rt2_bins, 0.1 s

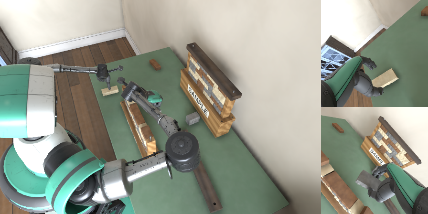R 468 -59 1041, 0 0 -100, 99 -13 0, 38, tips 14 21 124, 23 74 126, 5 74 125, -10 43 56, -22 42 51. L 519 369 878, 0 0 -100, -46 -89 0, 64, tips 15 -7 125, 24 -86 126, 7 -87 125, -10 -41 66, -22 -39 60. Base. Camera 13 -519 1837, 47 42 -78, 66 -75 0

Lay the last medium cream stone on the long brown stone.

0 126 146 127 127 128 117 193 128 128 128 128 128 128 128 128 128 128 128 128 128 128 128 128 128 128 128 128 128 84 128 128 128 128 128 128 128 128 128 128 128 128 128 128 128 128 128 128
